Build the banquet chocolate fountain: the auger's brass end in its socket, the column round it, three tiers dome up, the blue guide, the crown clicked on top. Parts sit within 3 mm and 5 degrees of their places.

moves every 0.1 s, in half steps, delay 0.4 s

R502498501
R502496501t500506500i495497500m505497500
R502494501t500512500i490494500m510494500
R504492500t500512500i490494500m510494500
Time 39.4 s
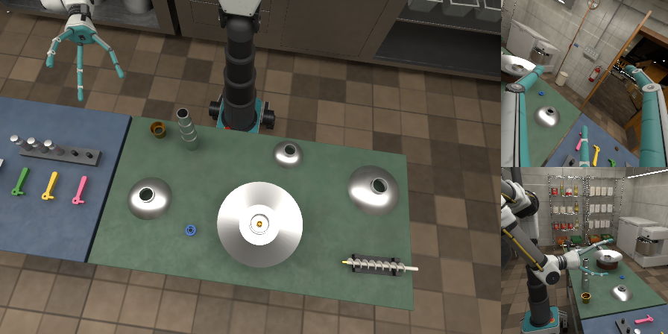C569 R394681380523507403403498477175t500404700i583548700m417548700e364597490

Rt500511500i491495500m509495500
Rt500511500i490495500m510495500
Rt500511500i491495500m509495500
R502498501t500511500i491495500m509495500
Rt500511500i491494500m509494500
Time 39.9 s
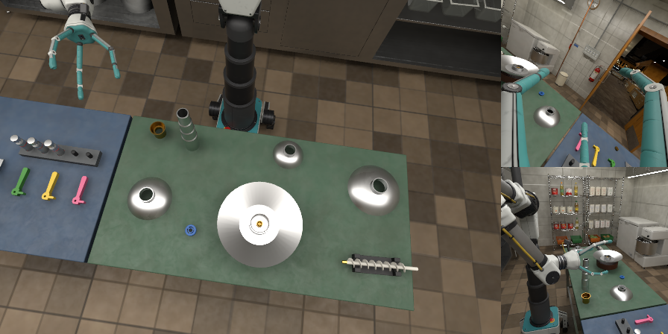C569 R394681380523507403403499477160t500414700i575543700m425543700e364596490

Rt500511500i491494500m509494500
Rt500511500i490494500m510494500
R504496502t500511500i490495500m510495500
Rt500511500i490495500m510495500
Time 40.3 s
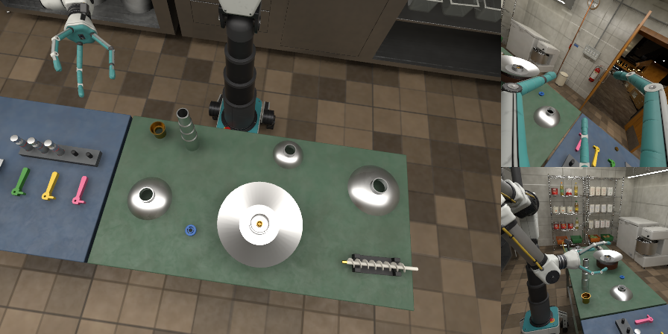C569 R394680380523507403403499477128t500431700i561536700m439536700e364596490

R506496500t500512500i490494500m510494500
Rt500512500i490494500m510494500
R504498500t500512500i490494500m510494500
Rt500505500i489494500m511494500
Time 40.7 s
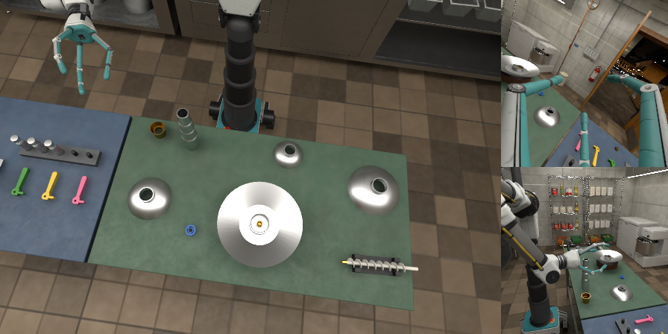C569 R394680380523507403403499477098t500446700i549528700m451528700e364596490

Rt500506500i495497500m505497500
Rt500502500
Rt500512498i487493497m513493497 B500502500
Rt500505499i494496499m506496499 B500506501
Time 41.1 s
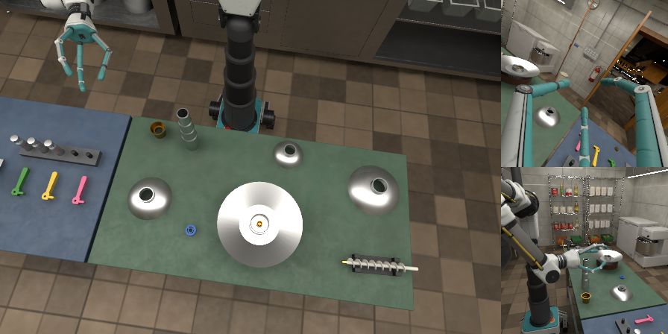C569 R395680380523507403403499477072t500460700i537522700m463522700e364596491

Rt500498500i501501500m499501500 B500512501
B499518502
Ri504502501m496502501 B499524503
B499530504
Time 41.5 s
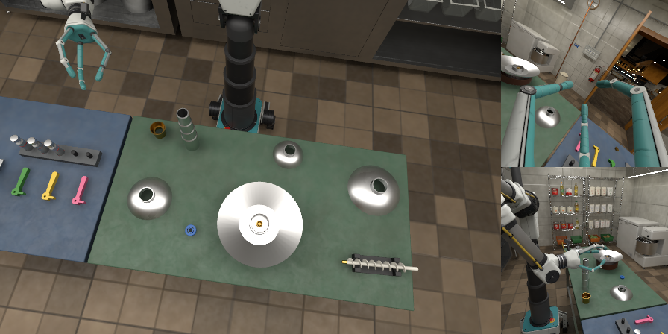C569 R395680380523507403403499477050t500469699i527516699m473516699e364596490

B499536504
B499541505
B499546506
B498551506
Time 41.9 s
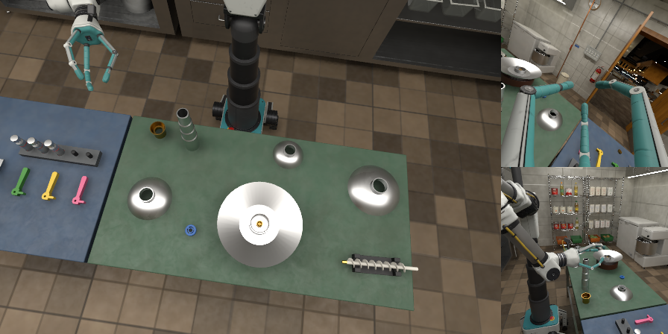C569 R401680379523507403403499476052t500467699i528516699m472516699e371596489

B498555506
B498559507
B498563508
B498567508
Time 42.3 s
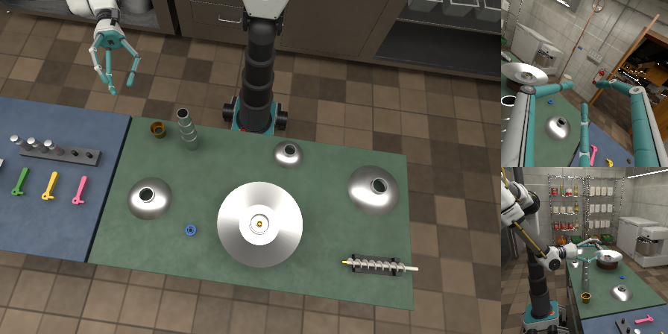C569 R419680376525507403403499475052t500467699i528516700m472516700e387596485

B498570508
B498573509
B497575509
B497576509
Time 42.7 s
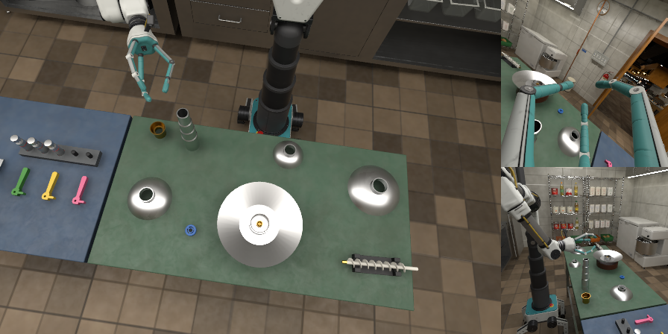C569 R445680371527507404404499473052t500467699i528516700m472516700e410596481

B497577509
B497578509
B497578509
B498578509
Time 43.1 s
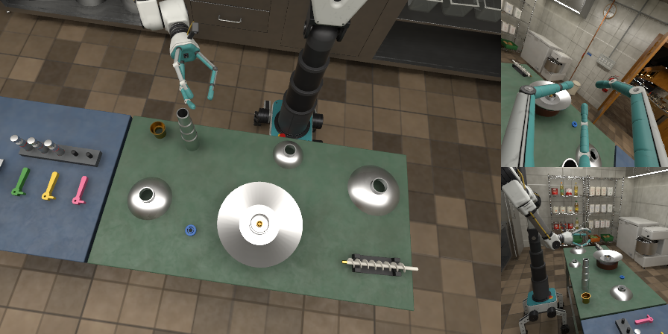C569 R473680367529507404404499471052t500467699i528516700m472516700e439596475

B498577510
B497576509
B497573509
B498571508
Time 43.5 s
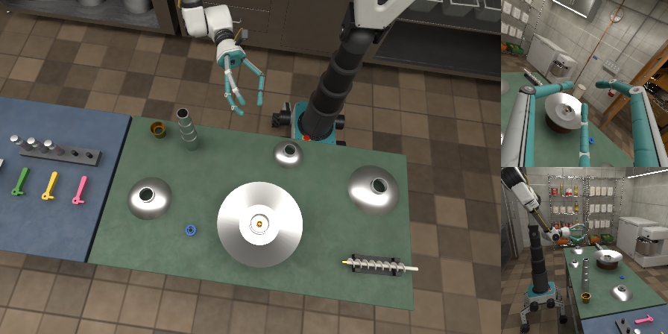C569 R511680363532507405405499468052t500467699i528516700m472516700e471596470

B498569508
B498566508
B498562508
B498558507
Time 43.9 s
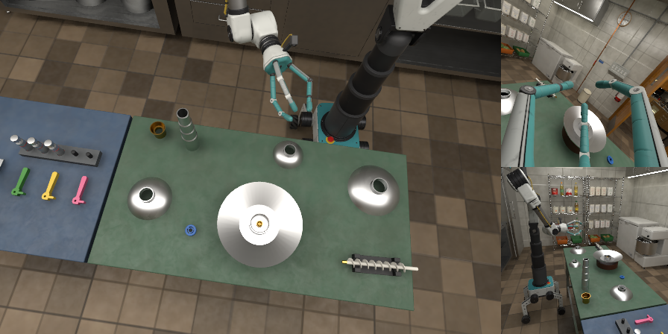C569 R541680360534507406406498466052t500467699i528516700m472516700e502596466

B498554506
B498549506
B498544506
B499539505
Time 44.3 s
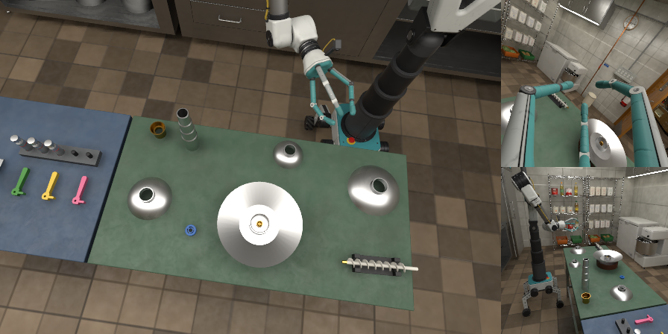C569 R571680358536507407407498464052t500467699i528516700m472516700e529596463

B499534504
B499528503
B499522502
B500515502
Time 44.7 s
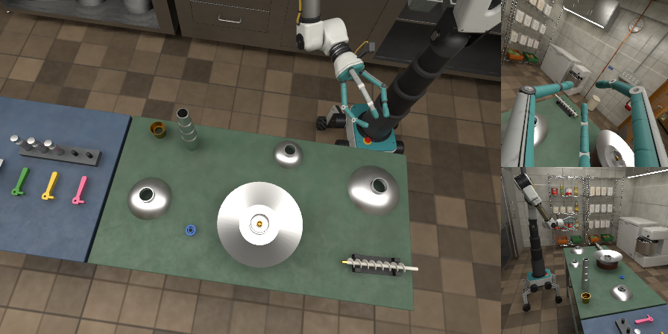C569 R597680357538507408407498462052t500467699i528516700m472516700e549596461

B500509501
hold
hold
hold
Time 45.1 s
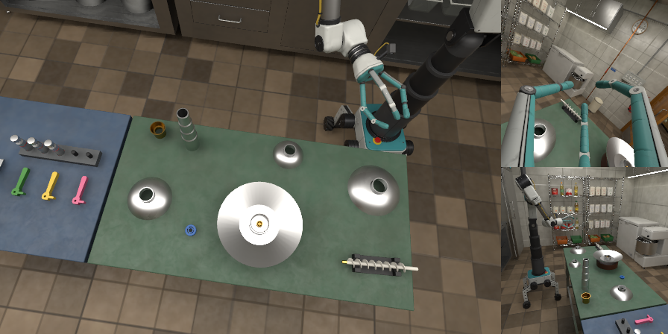C569 R609680357539507408408498461052t500467699i528516700m472516700e562596460

hold
hold
hold
R506500500
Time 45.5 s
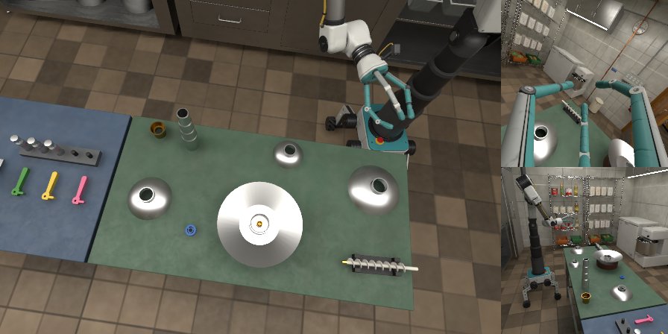C569 R612680357539507408408499461052t500467699i528516700m472516700e564596460

R504510502e500512494
R504526502e499526491
R502542501e500540489
R502556501e497554486
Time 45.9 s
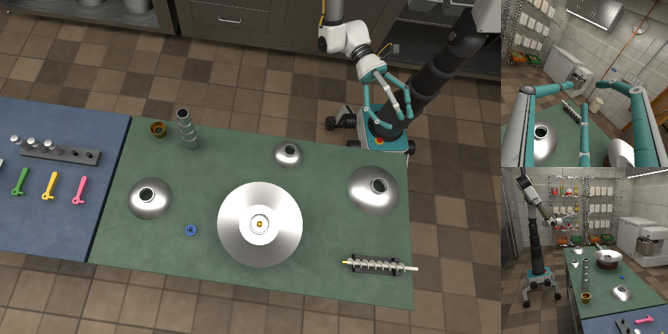C569 R612680357539507408408499461052t500467699i528516700m472516700e564596460

R502564501e495562485
R502564501e497562486
R502562501e498560488
R502558501e500558489
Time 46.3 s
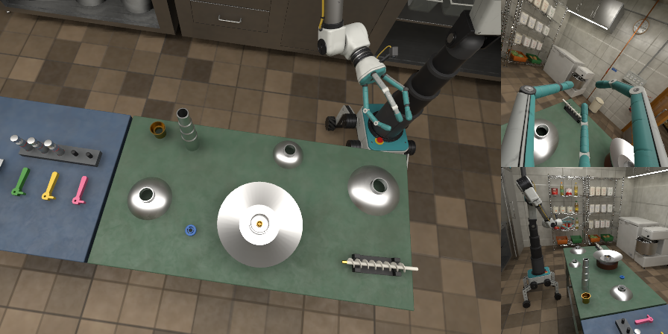C569 R613684357539507408408499461052t500467699i528516700m472516700e564599459

R502558501e500556489
R503556499e500554489
R503556499e500554489
R504554502e502552490
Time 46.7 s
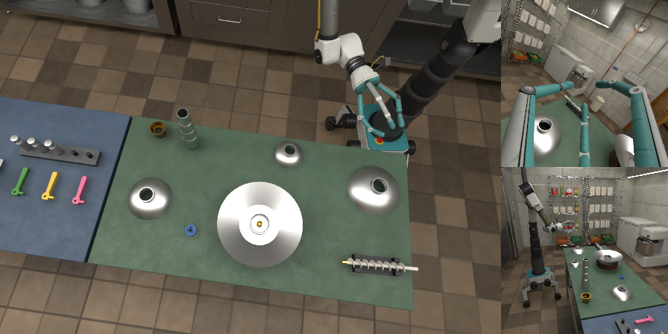C569 R612694357539507408408499461052t500467699i528516700m472516700e563609457

R504558502e501556487
R504558502e502554486
R502560501e501556483
R502556501e502554484
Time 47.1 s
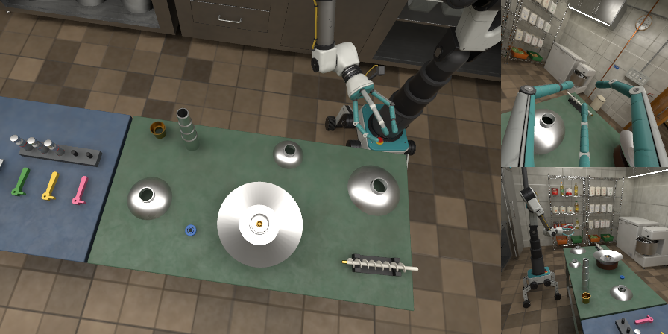C569 R612704356539507408408499461052t500467699i528516700m472516700e563617455

R502548501e506546485
R504534502e507534488
hold
hold
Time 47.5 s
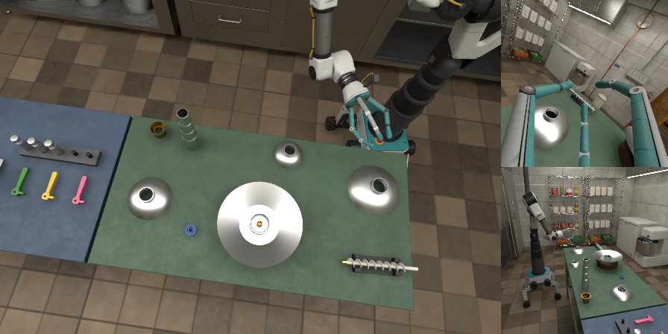C569 R612713357539507408408499461052t500467699i528516700m472516700e564626453

hold
hold
hold
R504500491499506493500
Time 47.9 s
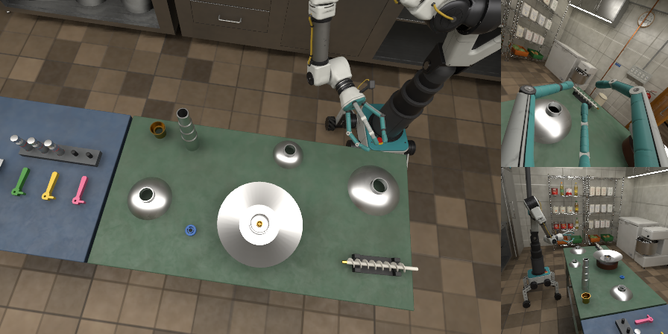C569 R612720356539507408408499461052t500467699i528516700m472516700e565632452

R508500481496512488500
R511500468493518480500
R515502459491522475500
R518504451489526468500
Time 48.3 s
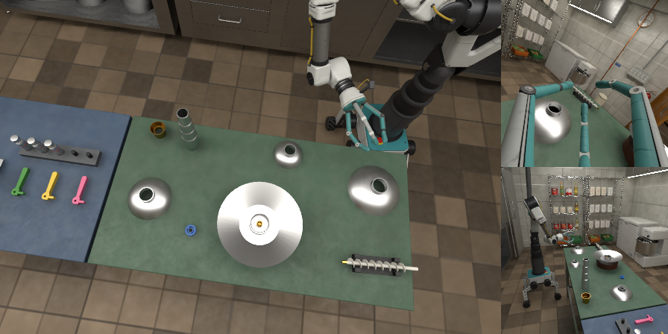C569 R613720356539507408408499461052t500467699i528516700m472516700e565632451

R520506446488530465500
R521506444487532462500
R522506442487532462500
R522508442488532461500
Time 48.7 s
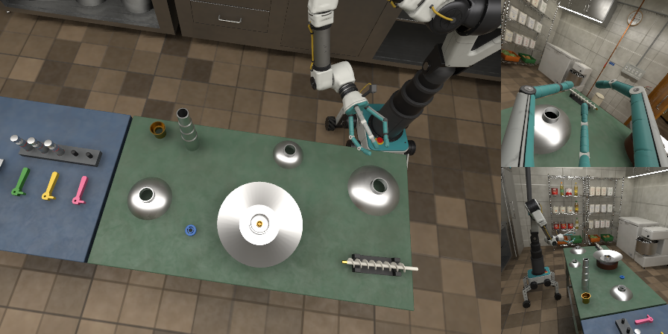C569 R613720352532501405405506468052t500467699i528516700m472516700e563639450

R522508440488532461500
R522510440488534461500
R522510442487534462500
R522510442487534462500
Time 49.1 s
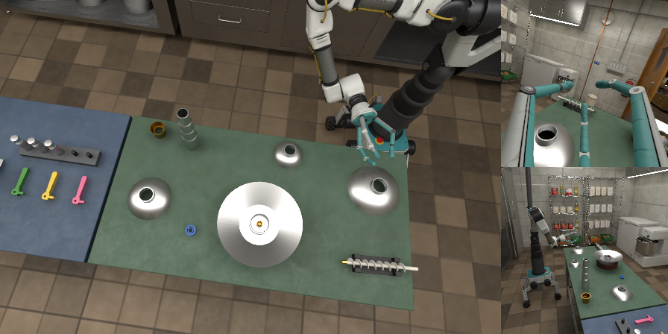C569 R615720343516490402404524483052t500467699i528516700m472516700e559656444

R522510442488534461500
R522512442488532461500
R522514442488532461500
R522514442487532462500
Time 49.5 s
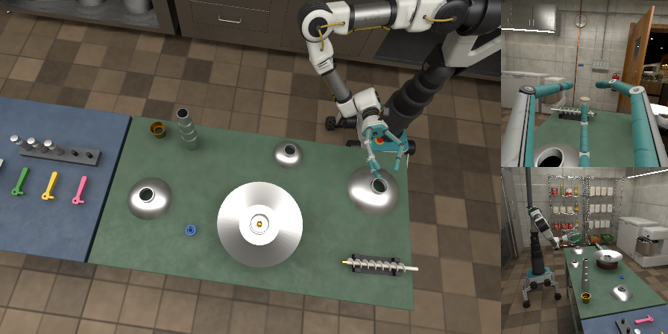C569 R617721333495483402410543497052t500467699i528516700m472516700e559677435

R522514442488534461500
R522514440488534461500
R522514442488534461500e577590428
R520516441488532461500
